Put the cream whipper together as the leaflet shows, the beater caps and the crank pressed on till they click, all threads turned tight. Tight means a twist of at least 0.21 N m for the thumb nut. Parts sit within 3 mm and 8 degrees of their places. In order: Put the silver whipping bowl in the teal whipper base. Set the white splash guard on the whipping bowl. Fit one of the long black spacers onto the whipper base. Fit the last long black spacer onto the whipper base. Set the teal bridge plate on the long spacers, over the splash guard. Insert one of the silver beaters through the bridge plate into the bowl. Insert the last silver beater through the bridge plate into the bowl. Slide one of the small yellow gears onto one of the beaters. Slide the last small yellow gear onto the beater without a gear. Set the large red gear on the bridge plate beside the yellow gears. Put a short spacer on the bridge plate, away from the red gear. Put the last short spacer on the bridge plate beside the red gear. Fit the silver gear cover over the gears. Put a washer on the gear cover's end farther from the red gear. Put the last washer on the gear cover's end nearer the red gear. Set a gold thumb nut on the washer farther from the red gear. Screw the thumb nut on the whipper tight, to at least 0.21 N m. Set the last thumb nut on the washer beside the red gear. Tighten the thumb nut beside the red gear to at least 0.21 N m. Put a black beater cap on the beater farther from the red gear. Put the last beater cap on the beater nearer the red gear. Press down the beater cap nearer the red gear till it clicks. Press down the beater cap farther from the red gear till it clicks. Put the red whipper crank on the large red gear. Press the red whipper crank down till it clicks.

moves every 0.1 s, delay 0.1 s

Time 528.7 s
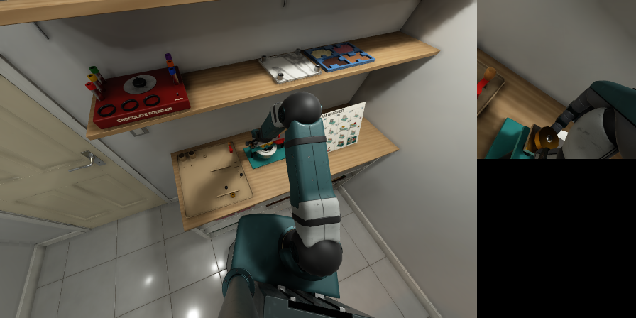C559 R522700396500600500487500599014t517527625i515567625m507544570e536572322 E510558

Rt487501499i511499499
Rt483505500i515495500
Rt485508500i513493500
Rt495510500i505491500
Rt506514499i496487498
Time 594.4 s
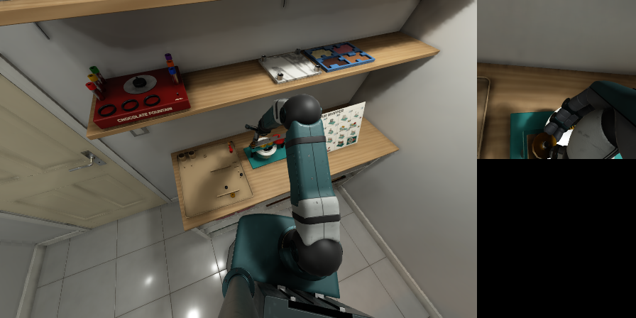C559 R523699398472594479531530590005t503540620i523559624m510559625e538575325 E510558

hold
R499500501500500500500
hold
R499501500t516531485i498484494m495480490
Rt516532484i498483494m495479489
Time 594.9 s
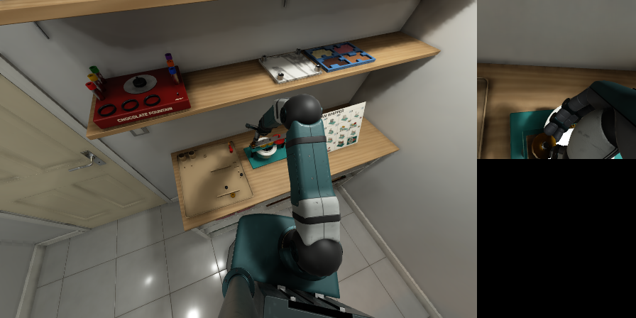C559 R523699398471593478532531589004t503540620i522559623m510559625e538575324 E510558

R500500500500500500500
hold
Rt516533484i497483493m499480489
hold
Rt516533485i496483493m499479489
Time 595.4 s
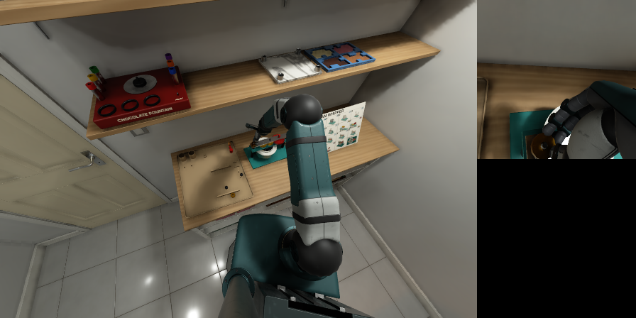C559 R523699398472593478532531589002t503540620i524558624m506556625e538575324 E510558

Rt515525489i496486494m499484491
Rt509498501i499501499m500497496
Rt507475506i501514502m501513500
R498500497t507468506i501516502m501516500
Rt509463507i501517502m500513501
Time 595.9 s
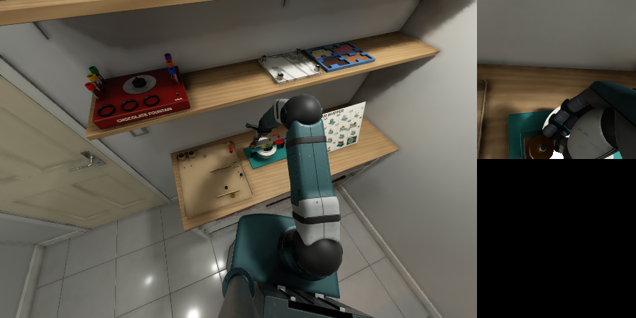C559 R523699398471593478532531590000t507551617i523558624m506560625e538575324 E510558

Rt510465505i500508500
Rt514471503i500502499m500504500
Rt504497501i500499500
R501501500t500508501m501502500
R501501500t497512500
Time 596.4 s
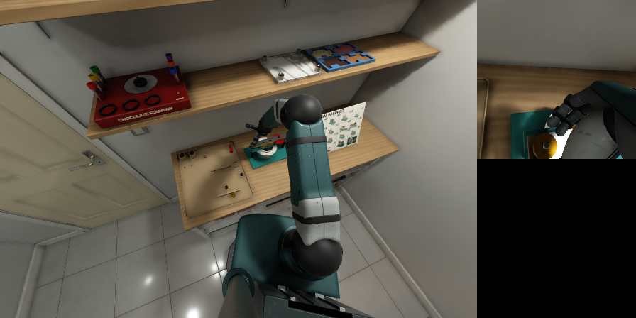C559 R523698398471593478532531590048t518509624i524572625m506571625e538575324 E510558

Rt498507500m501503501
Rm500503501
hold
R498500499502499500500m500503501
R495499497504496499500
